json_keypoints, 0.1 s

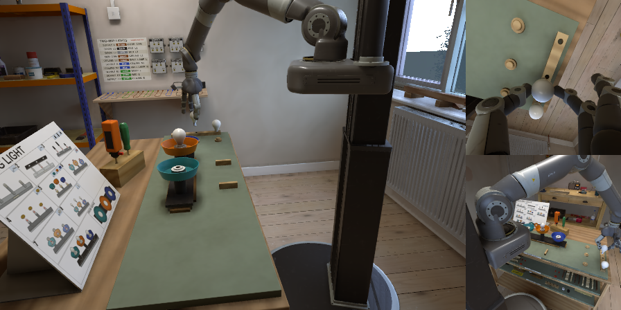R 633 -327 134, 1 0 -100, 56 -83 0, 38, tips 0 -33 176, 30 98 175, 0 28 178, -30 99 174. Base. Camera 123 1091 476, 21 -91 -35, -98 -21 -3
{"arm": {"points": [632.7, -327.2, 254.0, 617.1, -303.2, 133.9, 649.8, -351.6, 134.1], "thumb": [0.0, -33.3, 175.7], "index": [30.3, 98.1, 174.6], "middle": [0.0, 28.4, 177.6], "ring": [-30.3, 99.3, 174.4]}, "base": [0.0, 0.0, 0.000]}

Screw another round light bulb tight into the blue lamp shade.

{"arm": {"points": [622.8, -272.9, 271.9, 605.1, -259.8, 151.9, 639.9, -286.4, 151.8], "thumb": [0.0, -21.2, 172.2], "index": [30.3, 94.1, 176.6], "middle": [0.0, 8.9, 171.3], "ring": [-30.3, 95.3, 176.4]}}
